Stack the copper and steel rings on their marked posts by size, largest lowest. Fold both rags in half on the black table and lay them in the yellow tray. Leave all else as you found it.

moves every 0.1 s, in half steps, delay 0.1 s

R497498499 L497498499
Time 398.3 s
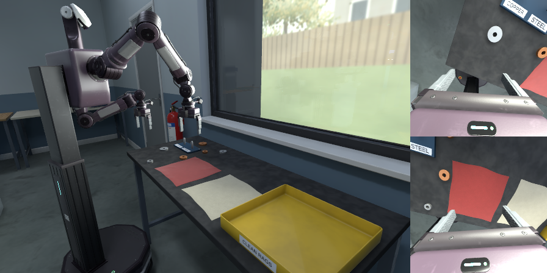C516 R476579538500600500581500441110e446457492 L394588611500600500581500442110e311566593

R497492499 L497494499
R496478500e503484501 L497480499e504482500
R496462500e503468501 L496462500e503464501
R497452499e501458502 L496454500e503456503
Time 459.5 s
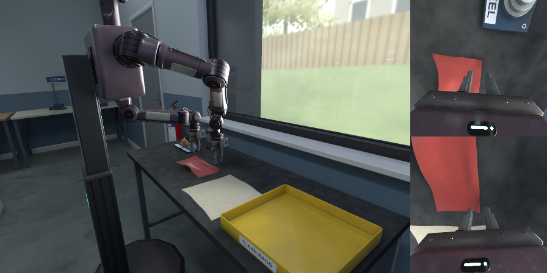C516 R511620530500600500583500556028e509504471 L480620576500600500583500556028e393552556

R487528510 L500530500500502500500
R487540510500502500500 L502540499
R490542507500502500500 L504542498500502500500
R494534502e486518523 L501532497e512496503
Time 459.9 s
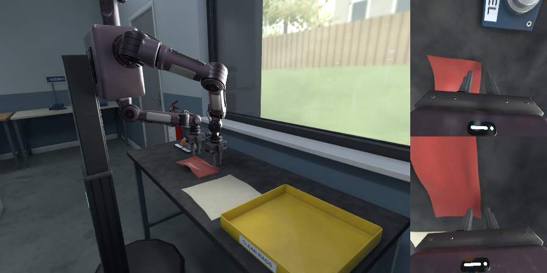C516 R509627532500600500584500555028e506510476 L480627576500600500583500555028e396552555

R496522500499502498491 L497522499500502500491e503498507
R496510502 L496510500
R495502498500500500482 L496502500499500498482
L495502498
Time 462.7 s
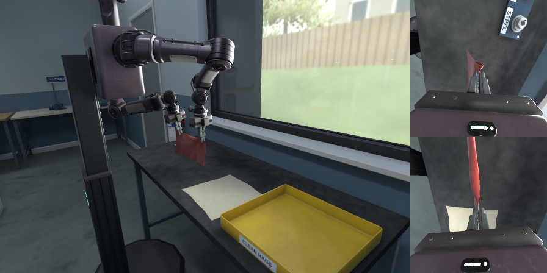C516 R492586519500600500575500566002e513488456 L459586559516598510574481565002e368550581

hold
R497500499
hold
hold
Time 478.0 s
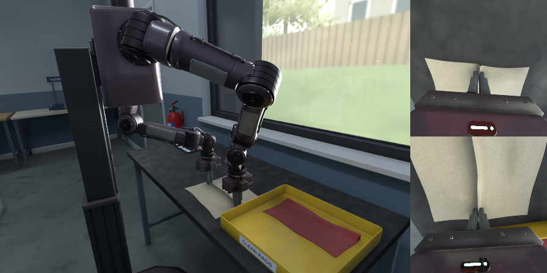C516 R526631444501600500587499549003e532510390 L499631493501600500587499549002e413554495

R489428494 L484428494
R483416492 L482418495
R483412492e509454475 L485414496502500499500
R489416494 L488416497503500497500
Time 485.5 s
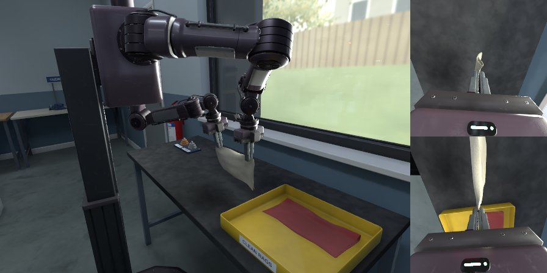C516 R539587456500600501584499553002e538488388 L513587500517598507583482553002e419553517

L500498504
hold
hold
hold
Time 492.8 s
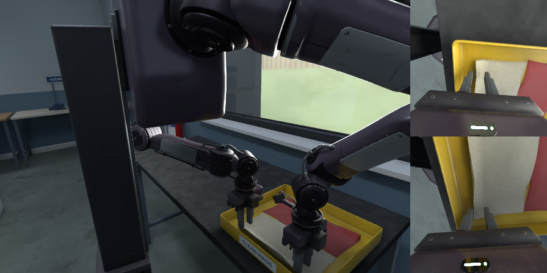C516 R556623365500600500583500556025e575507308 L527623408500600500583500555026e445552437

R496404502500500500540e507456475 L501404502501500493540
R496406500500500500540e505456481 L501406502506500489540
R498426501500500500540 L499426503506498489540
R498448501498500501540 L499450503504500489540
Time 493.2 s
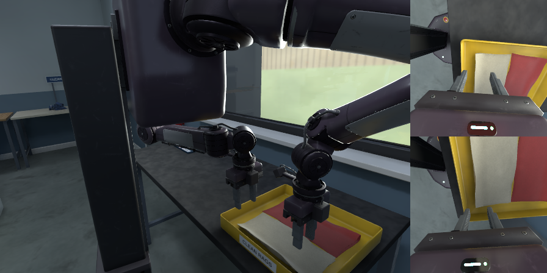C516 R556600365501600501583499556054e576495302 L528600408507600503583493555067e452549457

R497472499498500501540 L498474501502500495535
R497492499500500500540 L500490500
R497500499500500500529
hold
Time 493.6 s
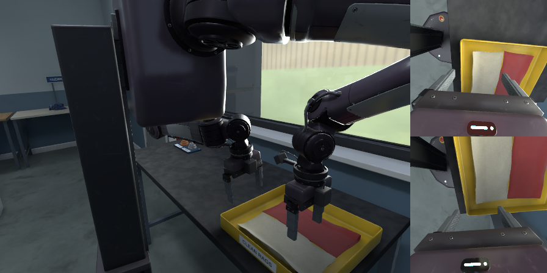C516 R556595365500600500583500556095e576493301 L528595408510599504583490555110e454548460

R498498501
L496500502
hold
hold
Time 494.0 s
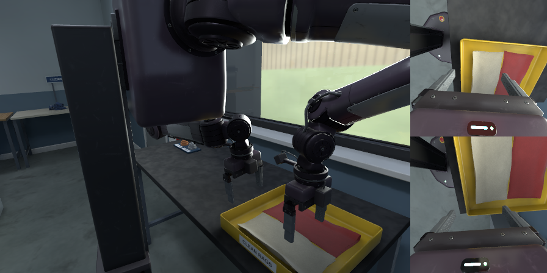C516 R556596365500600500583500556110e576493301 L528595408510599504583490555110e454548460

hold
hold
hold
hold
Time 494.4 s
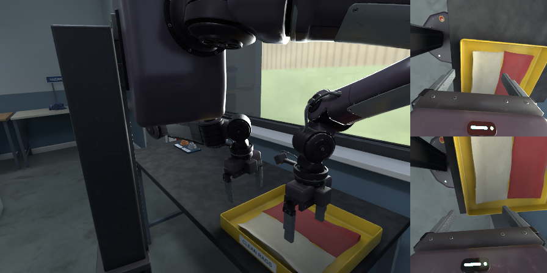C516 R556595365500600500583500556110e576493301 L528595408510599504583490555110e454548460

hold
hold
hold
hold
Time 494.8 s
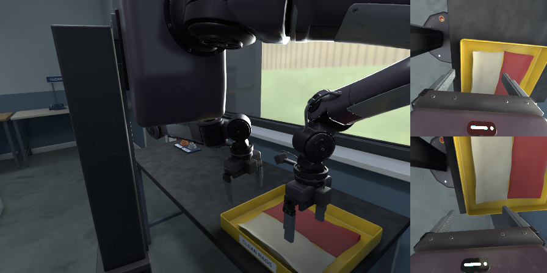C516 R556595365500600500583500556110e576493301 L528595408510599504583490555110e454548460

done
